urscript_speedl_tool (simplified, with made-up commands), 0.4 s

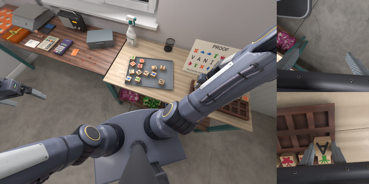R 430 638 320, 0 100 0, -93 0 37, 36. L -478 415 146, 0 100 0, -97 0 -25, 110. Base. Head -14 66. Camera 709, 0 91 41, 100 0 0

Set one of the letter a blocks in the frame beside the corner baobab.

right: speedl(in_tool([0.001, 0.000, 0.034, 0.00, 0.00, 0.00]), a=5)
right: rq_move(187)
left: speedl(in_tool([0.000, 0.000, 0.000, 0.00, 0.00, 0.00]), a=5)
left: rq_move(0)
set_base([0.000, 0.000, 0.000])
set_head([0.00, 0.00])
